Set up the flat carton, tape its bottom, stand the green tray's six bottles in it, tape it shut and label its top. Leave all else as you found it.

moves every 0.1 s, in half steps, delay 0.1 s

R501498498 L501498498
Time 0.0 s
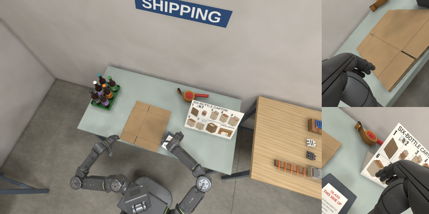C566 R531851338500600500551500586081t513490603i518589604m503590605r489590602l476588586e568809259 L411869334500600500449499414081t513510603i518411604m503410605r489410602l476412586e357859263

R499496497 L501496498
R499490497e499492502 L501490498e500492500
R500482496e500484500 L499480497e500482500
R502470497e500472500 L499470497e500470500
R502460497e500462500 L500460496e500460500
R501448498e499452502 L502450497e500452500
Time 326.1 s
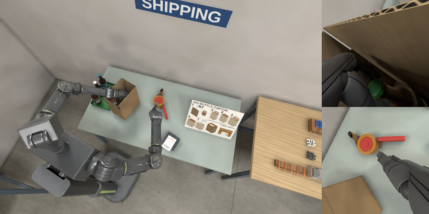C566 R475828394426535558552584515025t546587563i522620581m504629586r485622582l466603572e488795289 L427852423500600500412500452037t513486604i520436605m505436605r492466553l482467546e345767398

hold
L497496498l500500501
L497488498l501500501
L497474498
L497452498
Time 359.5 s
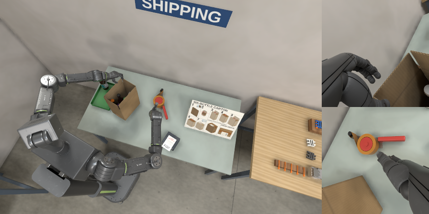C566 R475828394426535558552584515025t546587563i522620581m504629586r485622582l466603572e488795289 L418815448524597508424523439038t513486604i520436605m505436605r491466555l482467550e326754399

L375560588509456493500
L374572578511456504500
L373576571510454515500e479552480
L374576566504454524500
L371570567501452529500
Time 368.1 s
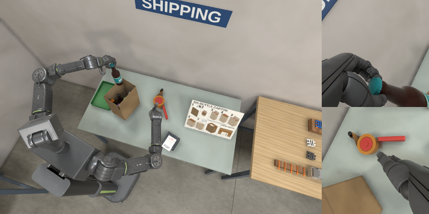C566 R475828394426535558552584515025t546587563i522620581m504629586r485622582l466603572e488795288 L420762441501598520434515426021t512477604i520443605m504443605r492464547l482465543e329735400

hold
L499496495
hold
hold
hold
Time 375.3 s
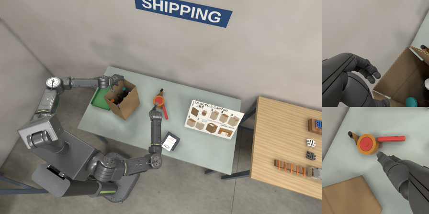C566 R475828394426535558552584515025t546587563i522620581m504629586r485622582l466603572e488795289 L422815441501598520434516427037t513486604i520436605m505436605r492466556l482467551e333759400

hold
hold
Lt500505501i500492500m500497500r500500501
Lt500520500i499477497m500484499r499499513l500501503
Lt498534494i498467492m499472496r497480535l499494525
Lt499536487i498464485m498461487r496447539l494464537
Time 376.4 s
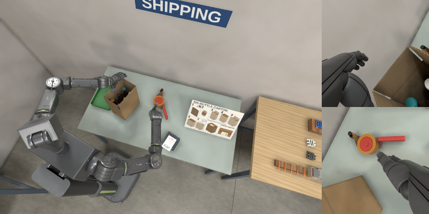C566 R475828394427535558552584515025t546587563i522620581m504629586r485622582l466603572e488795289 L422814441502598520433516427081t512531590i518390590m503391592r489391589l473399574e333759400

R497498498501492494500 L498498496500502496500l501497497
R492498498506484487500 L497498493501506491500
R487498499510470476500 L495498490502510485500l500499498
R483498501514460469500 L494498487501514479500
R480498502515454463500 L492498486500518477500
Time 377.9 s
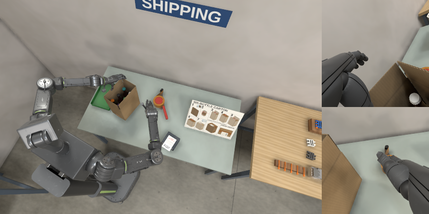C566 R467829394430570515555540573025t546587563i522620581m504629586r485622582l466603572e490791293 L421813436532595507423530444081t513531589i517390590m504390591r489389587l475396572e321758398

R478498498517450461500 L496496495485498514500
R478500498517448461500 L495498497486494520500
R478498498517448461500 L495500497487490522500
R478498498517448461500 L494502494490486524500
R479500497517448461500 L494504494492482525500
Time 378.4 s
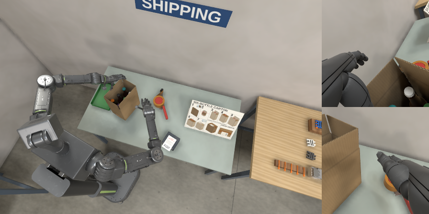C566 R463830393449586502532517593025t546587563i522620581m504629586r485622582l466603572e491790295 L420813435522597497422516440081t513531589i517390590m504390591r489389587l475396571e324752399

R479500497518448459500 L493508491494480525500
R479500497518448459500 L493510491496480523500
R477500496518450459500 L493514489498478522500
R477500496517450461500 L490516485501476522500e526494504
R477500496517450461500 L490518482503476518500e526498504
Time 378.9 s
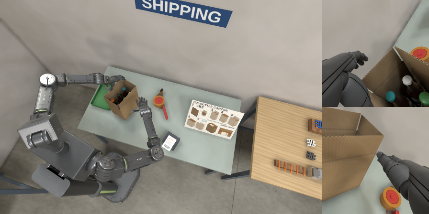C566 R461830393471596499504502600025t546587563i522620581m504629586r485622582l466603572e491788297 L419815434509599495428503431081t513531589i517390590m504390591r489389587l474396571e328750400

R477500496515450463500 L489520479506476513500e520502502
R480502495515456467500 L491518480507480509500
R483500497511464474500 L492516481507484504500
R488500497508476484500 L494510487505490503500
hold
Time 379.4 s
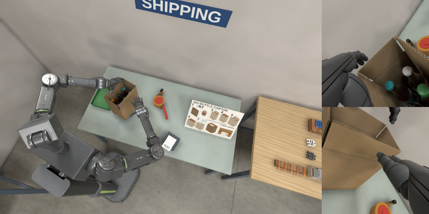C566 R457831393496600504471495596025t546587563i522620581m504629586r485622582l466603572e492787298 L417819431501600499440500420081t513531589i517390590m504390591r489389587l474395571e331751400

hold
hold
hold
L498510485
L496526472
L493550461
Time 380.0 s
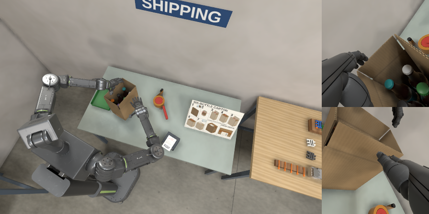C566 R457831393498600505467494594025t546587563i522620581m504629586r485622582l466603572e492786299 L417820431500600500441500419081t513531589i517390590m504390591r489389587l474395571e331751400

L490566462
L488572474
L482568491
L474550508e493520496
L468532518
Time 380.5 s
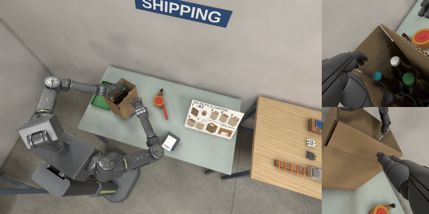C566 R457831393498600505468494594025t546587563i522620581m504629586r485622582l466603572e492786299 L415831425500600500441500419081t513531589i517390590m504390591r489389587l474395571e331758400

L463518522
L461512526
L461514526
L461518526l499499498
L467520520
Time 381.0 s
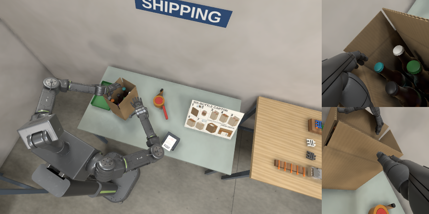C566 R457831393498600505468494594025t546587563i522620581m504629586r485622582l466603572e492786299 L409836429500600501440501420081t513531589i517390590m504390591r489389587l474395570e327759399

L475514515l499499498
L495490501l499499499
L514460488
L526422480e509462508
L533394480497496501500e513444510
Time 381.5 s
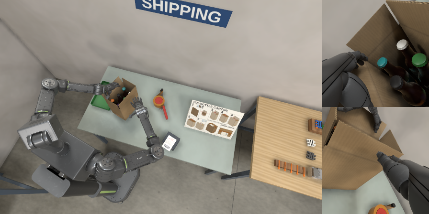C566 R457831393498600505468494594025t546587563i522620581m504629586r485622582l466603572e492786299 L406836431500600501440501420081t513531589i517390590m504390591r489389587l474394569e325759398

L550392498489498507500
L572406520479498515500l500500501
L593424547470500522500
L604440565466500526500
L592456565467500524500
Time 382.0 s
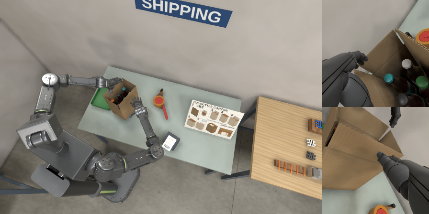C566 R456831393498600505468495594025t546587563i522620581m504629586r485622582l466603572e492786299 L416819433494600493442490419081t513531589i517390590m504390591r489389587l474394569e335749401

L570470554473500518500
L542482535482500510500
hold
hold
hold
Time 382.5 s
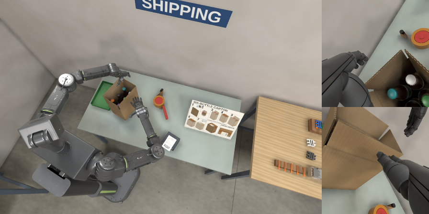C566 R457831393498600505468494594025t546587563i522620581m504629586r485622582l466603572e492786299 L429813442482595476444470423081t513531589i517390590m504390591r489389587l474394569e358749399

hold
hold
R502500497 L493514500497500501500
L485530502495500504500
R501498494 L474554505491500507500
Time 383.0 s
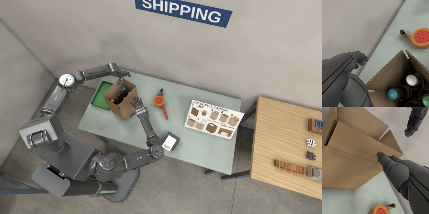C566 R457831393498600505468495594025t546587563i522620581m504629586r485622582l466603572e492786299 L429814443482595475444469423081t513531589i517390590m504390591r489389587l474394569e359750399

L465568504490500508500
L459564487490500508500
L456550469490500508500e476516504
L454530449487500511500
L450520440483498513500
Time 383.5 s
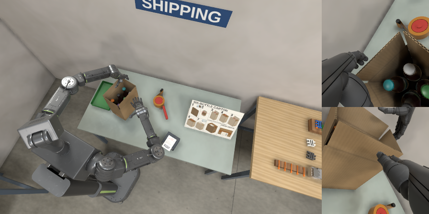C566 R457831393498600505468494594025t546587563i522620581m504629586r485622582l466603572e492786298 L423824442477592469446462425081t513531589i517390590m504390591r489389587l474394569e358755398

L454526437476498516500
L458540442474500520500
L466552456474500520500i500503502m499503502
L476554469476500516500i500504503m499503503
L484540481
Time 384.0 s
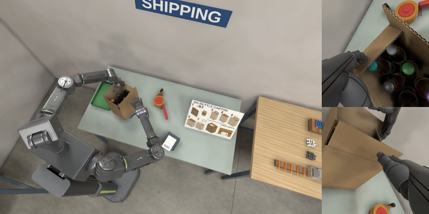C566 R457831392498600505468494594025t546587563i522620581m504629586r485622582l466603572e492786298 L415830432470586458450448431081t513531589i518388588m504387588r489389587l474394569e353756399

L488522486492500505500i500501501m498506505
L484494481508500495500i500499499
L475476471522500487500m499506504
L472460462532500477500m499505503e399452516
L468452455538500472500m501500500
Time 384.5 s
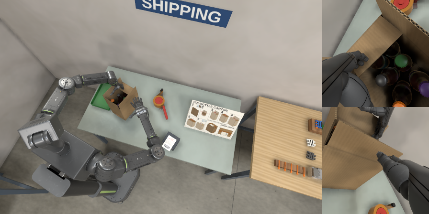C566 R458831392498600505468494594025t546587563i522620581m504629586r485622582l466603572e492786298 L413834429468584456451445432081t513531589i518391590m503390591r489389587l474394569e350758400

L468456453540500468500m501498498
L469466451538500467500m501497498
L471474455538500467500
L475482457540500468500
L482492468540500468500
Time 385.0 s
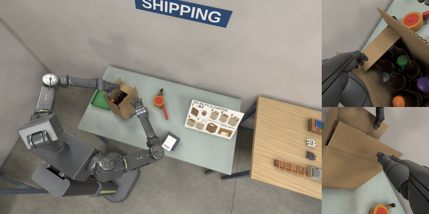C566 R457831392498600505468494594025t546587563i522620581m504629586r485622582l466603572e492786298 L407826422486598483443478421081t513531589i518390589m503390591r489389587l474394569e330751400

L487504478540500468500
L495514490540502468500
L503522499540502468500e474552485
L514520515535500472500e496544491
L527514533530500478500
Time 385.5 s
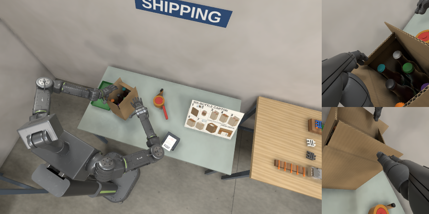C566 R457831392498600505468495594025t546587563i522620581m504629586r485622582l466603572e492786298 L406827419507599509442512419081t513531589i518390589m504389591r489389587l474394569e319757397

L537508548524500484500
L543510556519500488500
L544520559512500491500
L543530556
L537542548501500498500t501500499
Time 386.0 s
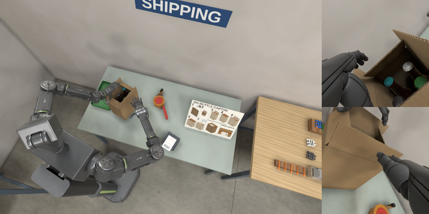C566 R457831392498600505468495594025t546587563i522620581m504629586r485622582l466603572e492786298 L412830428518595524444530423081t512531589i518390589m504389591r489389587l474394569e323763397

L530550539495500504500
L520554526487500511500e551508505
L509554512481498516500e550496507
L502548501475498518500t500499501e547488507
L495542492475498518500
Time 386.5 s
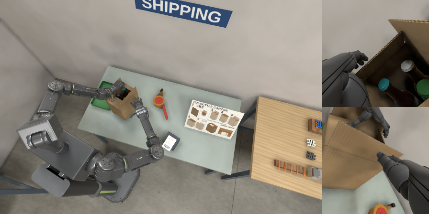C566 R457831392498600505468494594025t546587563i522620581m504629586r485622582l466603572e492786298 L417838435515597521443526422081t513532588i518390589m504389591r489389587l474394569e332766398

L489536487475500518500
L486532480479500515500t500500501
L485526479483500513500i500501501
L487522483487500511500
Li500502502m500504502
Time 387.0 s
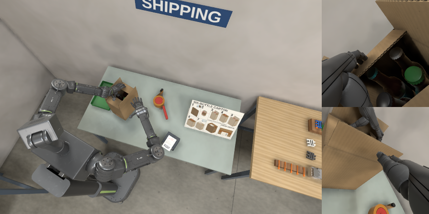C566 R457831392498600505468494594025t546587563i522620581m504629586r485622582l466603572e492786298 L416845433504600505442507419081t513531589i518389588m504387589r489389587l474394569e337763399

L492514490i500503503m500506504
Li500504504
L493512491496500502500i500506504m500509506r501501502
Li500506505m500510506
Li500507505m500511507r501502502
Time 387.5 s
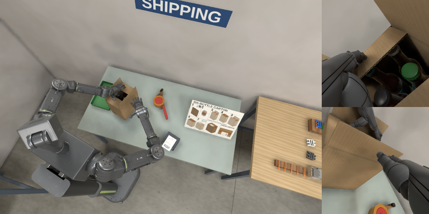C566 R457831392498600505468494594025t546587563i522620581m504629586r485622582l466603572e492786298 L415846432501600502442502419081t513531589i518387588m503384587r489388587l474394569e338762399

Li500507505m500512507
Li500508505m500513507
Lm500513507
Lt500499500m500514508
R496500500 Li500507505
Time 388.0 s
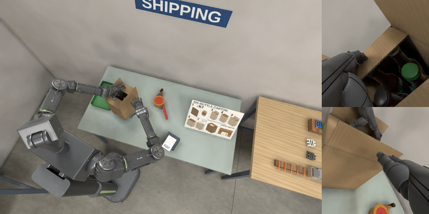C566 R457831392498600505468494594025t546587563i522620581m504629586r485622582l466603572e492786298 L416846432501600502442502419081t513531589i518389589m503386588r490389588l474394569e338762399

Lm500515508
hold
Lm500516507r499500499
Lt501500500m500513506
Li500501500m500511505
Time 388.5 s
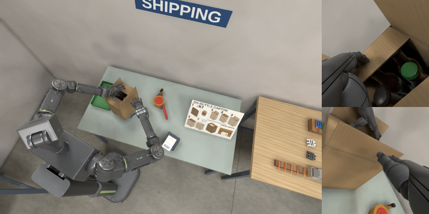C566 R457831392498600505468494594025t546587563i522620581m504629586r485622582l466603572e492786298 L415846432501600501442502419081t512531589i518394593m503391592r490390588l474394569e338762399

Li500499499
R498498499 L496508495i500495497m500506503
Lt501500501i500495497m500503502
Lt502500501m500501501
Lm500499500
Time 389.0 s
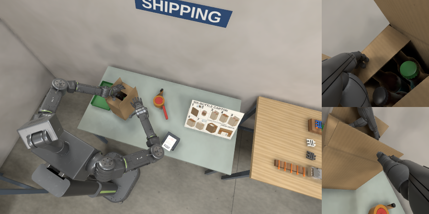C566 R457831393498600505468494594025t546587563i522620581m504629586r485622582l466603572e492786299 L415846432500600500441501419081t513531588i518392591m503397594r489389587l474394569e338762399

R492500502 Lt501501500m500498499
R481500508 Lm500497499
R465502516 Lm500496499
R448504525 Lt499500500m500495498
R438504533 Lm500494498
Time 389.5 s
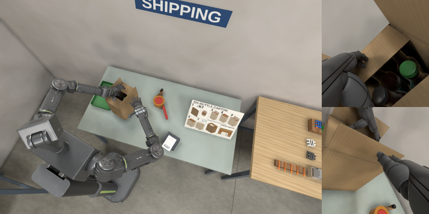C566 R456831393498600505467494594025t546587563i522620581m504629586r485622582l466603572e491787300 L415847431500600500441500419081t513532589i518390590m503396594r489389587l474394569e338762399

R437502535e467508550 Lm500494498
R443502536 Lm500495498
R447506534 Lt499500500m500497498
R453512532i500499501 Lt498499500m500498498
R454522530i501499501
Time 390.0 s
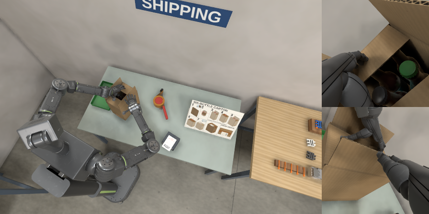C566 R444832400498600505468495594025t546587563i521620582m504629586r485622582l466603572e485789308 L415847431500600500442500419081t513532589i518390590m503388591r489389587l474394569e338762399

R456532530 Lt500499500
R460540527i503500501 Lm501500501
R464546525 Lt501500500m501501501
R469550521i503500501 Lm501501502
R474552517i503500500 Lm500502502
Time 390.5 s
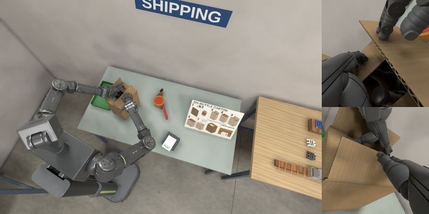C566 R437837405497600506468493594025t546587563i521620582m503629585r485622582l466603572e478791314 L415847431500600500442501419081t512531588i518390590m503387589r489389587l474394569e338762399

R478552513 Lt501500501m500502502
R485548510i502497503
R491540504i502501499 Lm500503502
R495528501i502502498m501498501
Ri502502497 Lm500503503
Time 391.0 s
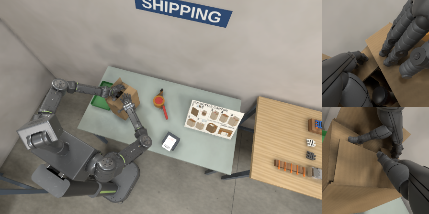C566 R433845408497600506468493594025t546587563i522619584m503630584r485622582l466603572e473794316 L415846431500600501442501419081t513531589i518390590m504388590r489389587l474394569e338762399

hold
Ri501500498m502499501 Lm500504503
Ri500498502
Ri500501498m502499502
Ri500501497m502498503 Lm500504503
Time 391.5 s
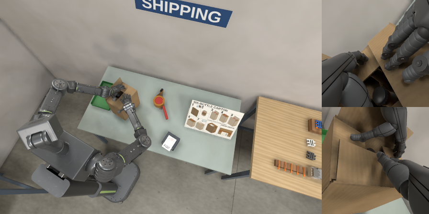C566 R433847408497600507468493594026t546587563i524620582m503630583r485622582l466603572e472795316 L415846431500600501441501419081t513531589i518390590m504388590r489389587l474394569e338762399

Ri500501496 Lm500505503
Rm502497504 L497496498498500499500
Ri500499498r501500500 L497478498495500497500t500499500
Ri499499501 L498450499493500491500m499505503e482468506
Ri499500502m501495506 L498416499491500488500m499501500
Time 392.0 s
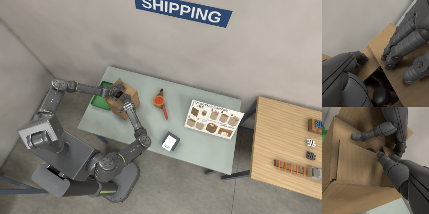C566 R433847408497600506468493594026t546587563i523620579m504631583r485622582l466603572e472795316 L415846431501600500441500419081t513531589i518390590m504391592r489389587l474394569e338762399

L492390505492500486500m500498498
Ri500499502m501494507 L476378516493500489500t500501500m500497498
Ri500500501m501494507 L452392534
Rm501494507 L426422553e434444493
L412470561
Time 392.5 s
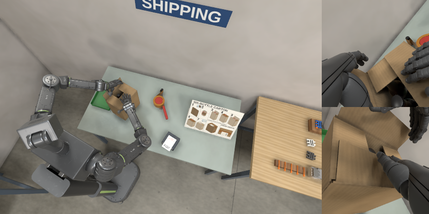C566 R433847408497600507468493594026t546587563i522620582m504630584r486622582l466603572e472795316 L413828433508600495442501419081t513531589i518390590m503390591r489389587l474394569e329751400

Ri500500499 L416518559498500499500
Ri500501498 L440552541
Ri500500499 L475566515
L512556488
L540534468
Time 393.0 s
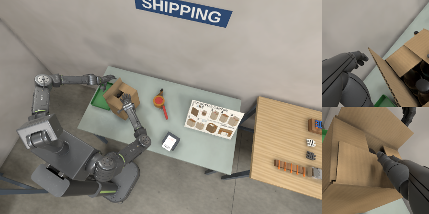C566 R433847409498600507468493594026t546587563i523621580m503629585r486622582l466603572e472795316 L399829443509599494441500419081t513532589i518390590m503390591r489389587l474394569e321750399

L556520457
L561516453e547518507
Rm501495505 L561524453
L556536457
Rm502495505 L549548462t501500500i504501501
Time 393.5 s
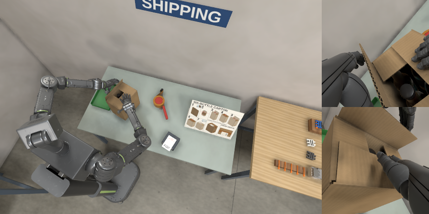C566 R432847409498600507468493594025t546587563i522620581m503629585r486622582l466603572e472795316 L408835437509599495442501419081t511532589i514389589m503390591r489389587l474394569e327755399

L539556470i505501501
Rm503494506 L528554477i505502502
L515544486t502500500i506502502
R506498494m503494506 L505524491t503499500
R511486493 L495498501m502501501
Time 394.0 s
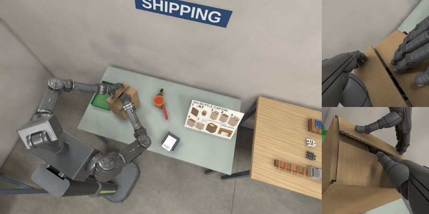C566 R433847408498600507468493594025t546587563i522620581m503629585r486622582l466603572e472795316 L414843432509599495442501419081t511531589i519390589m501389590r489389587l474394569e334761399

R523468488m503494506 L483468509t504500500i499500500m503501501
R535446481m502494507 L473436518i498500500m503502502
R546430474m500494507 L462412524i497500500e457434505
R555420467m499495505e559462475 L457394528m499500500
R560416459m498496503 L458394526t499500500
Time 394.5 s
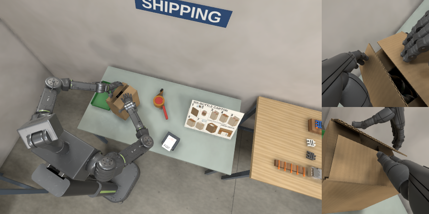C566 R437841407498600506468494594024t546587563i522620581m507626589r486622582l466603572e477793314 L411837434509599495442501419081t515531588i519390590m505390591r489389587l474394569e330757400

R566416453m498504496 L463404522t498500501
R564424452m498506494 L473430514t498500500
R555434459m499506494 L484456507t499500500
R540452468
R524472479
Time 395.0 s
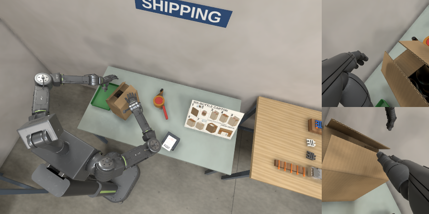C566 R448826400498600506468494594025t546587563i522620581m504628587r486622582l466603572e488786307 L405821439509599495441501419081t513531589i518390590m503389591r489389587l474394569e322746399

hold
hold
hold
hold
hold
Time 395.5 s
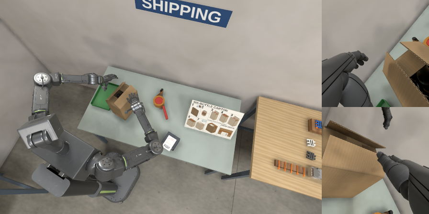C566 R451823397498600505468495594025t546587563i522620581m504629586r486622582l466603572e491784305 L405820439509599494442500419081t513531589i518390590m503389591r489389587l474394569e322746399

hold
R502498497
hold
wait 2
R514502476498494499500
R529506452497488501500
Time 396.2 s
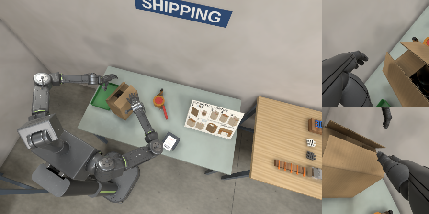C566 R451823397498600505467495594025t546587563i522620581m504629586r486622582l466603572e491784305 L405820439509599494442500419081t513531589i518390590m503389591r489389587l474394569e322746399

R552512417496480500500
R570516388493474500500
R582518367493470500500
R588518357496468500500
R590518354498468499500
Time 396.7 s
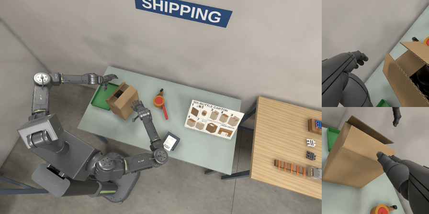C566 R460825383498600502456497590025t546587563i522620581m504629586r486622582l466603572e498781291 L405820439509599494441500419081t513531589i518390590m503389591r489389587l474394569e322746399

R588518357501470498500
R577516376501474498500
R561514399503480499500
R539508435
hold
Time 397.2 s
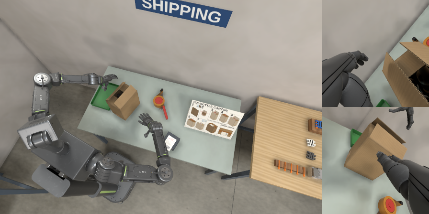C566 R477829357498600503439497580025t546587563i522620581m504629586r486622582l466603572e504773268 L405820439509599494442500419081t513531589i518390590m503389591r489389587l474394569e322746399

hold
R503500495498498499500
hold
R499498497
hold
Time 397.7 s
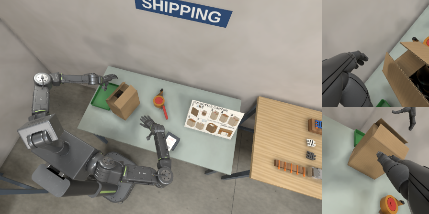C566 R479829354499600503438497578025t546587563i522620581m504629586r486622582l466603572e504771264 L405820439509599494442500419081t513531589i518390590m503389591r489389587l474394569e322746399

hold
hold
hold
R497500498
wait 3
R498498499
B501496506
B502489516
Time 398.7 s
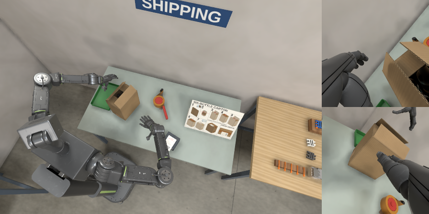C566 R479829354499600503438497578025t546587563i522620581m504629586r486622582l466603572e504771264 L405820439509599494442500419081t513531589i518390590m503389591r489389587l474394569e322746399

B503481529
B504473540
L505498496 B506466551
B508460560
B509455568
